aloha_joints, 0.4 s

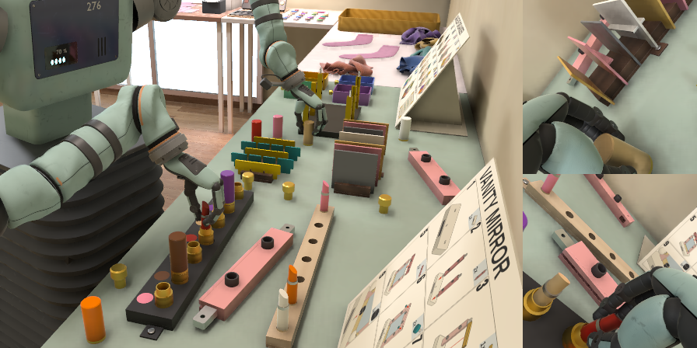R joints 49 31 -60 124 57 -119 110, 406 -29 71, 0 0 -100, 98 18 0, 7, tips 13 29 104, 20 50 105, 4 47 105. L joints 9 114 -59 121 -11 -23 135, 320 504 40, 0 0 -100, -98 -17 0, 21, tips 13 -21 105, 20 -55 106, 6 -55 106. Torso joints 221. Base. Camera 889 -613 513, -48 76 -43, 84 54 1
[0.161, 1.986, -1.030, 2.104, -0.192, -0.404, 2.352, 0.26, 0.013, -0.021, 0.105, 0.020, -0.055, 0.106, 0.006, -0.055, 0.106, 0.853, 0.534, -1.039, 2.167, 0.987, -2.083, 1.927, 0.08, 0.013, 0.029, 0.104, 0.020, 0.050, 0.105, 0.004, 0.047, 0.105, 0.221, 0.000, 0.000, 0.000]

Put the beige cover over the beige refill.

[0.161, 1.983, -1.027, 2.101, -0.182, -0.401, 2.341, 0.05, 0.014, -0.035, 0.100, 0.019, -0.049, 0.104, 0.005, -0.049, 0.103, 0.839, 0.535, -1.061, 2.143, 0.935, -2.029, 1.903, 0.00, 0.013, 0.043, 0.099, 0.019, 0.043, 0.103, 0.004, 0.041, 0.103, 0.221, 0.000, 0.000, 0.000]
